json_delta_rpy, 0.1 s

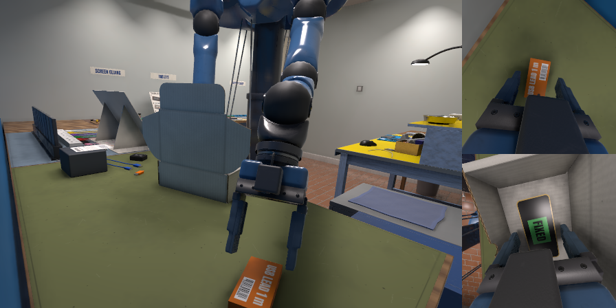R 457 40 46, 0 26 -96, 100 -1 0, 85. L 761 333 61, 46 5 -89, 11 -99 0, 73. Base. Camera 1054 429 272, -87 -44 -23, -47 88 4

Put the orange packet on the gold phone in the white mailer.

{"right": {"position": {"x": 0.1, "y": -5.1, "z": 20.0}, "rotation": {"roll": 0.3, "pitch": -0.1, "yaw": -0.3}}, "left": {"position": {"x": -0.3, "y": -0.1, "z": -9.9}, "rotation": {"roll": -0.1, "pitch": -0.2, "yaw": 0.1}, "grip": 0.75}}
